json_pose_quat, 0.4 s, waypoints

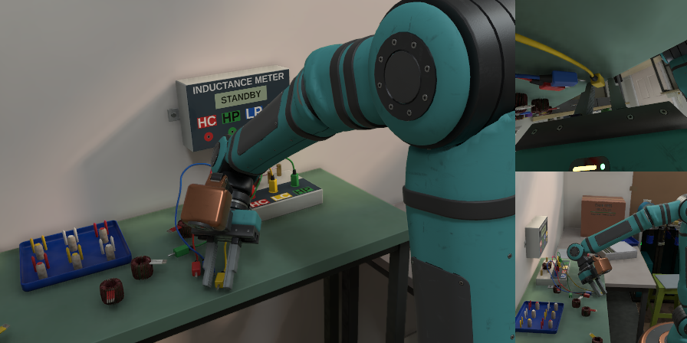R 537 0 16, -44 57 -69, -80 -61 0, 25. Camera -65 363 488, 74 -56 -37, -63 -78 -6
{"arm": {"position": [0.537, 0.000, 0.016], "rotation": [0.174, -0.824, 0.408, 0.353], "gripper": 0.025}}

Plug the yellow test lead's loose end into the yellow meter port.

{"arm": {"position": [0.548, -0.014, 0.017], "rotation": [0.172, -0.826, 0.409, 0.348]}}
